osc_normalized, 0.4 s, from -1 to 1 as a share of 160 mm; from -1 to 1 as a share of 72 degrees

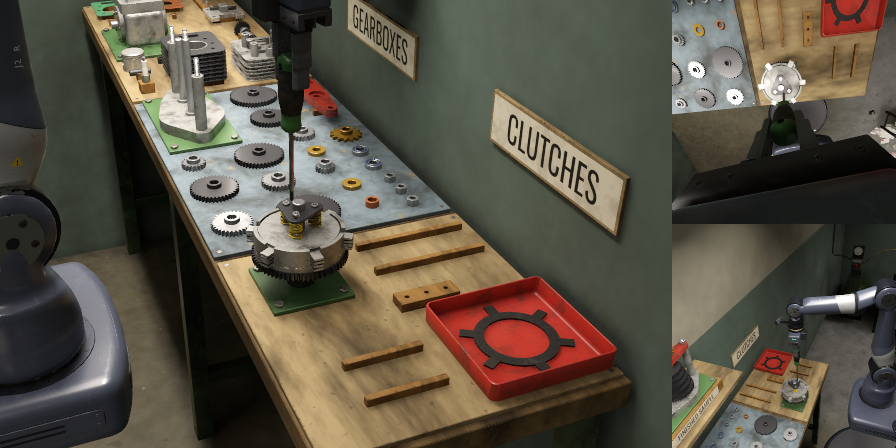R 434 93 321, -1 -1 -100, 18 -98 0, 31. Base. Camera 83 -880 715, 33 79 -51, 92 -39 0

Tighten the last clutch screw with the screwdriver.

[-0.009, -0.057, -0.004, 0.007, 0.003, 0.669, 0.61, 0.000, 0.000, 0.000]
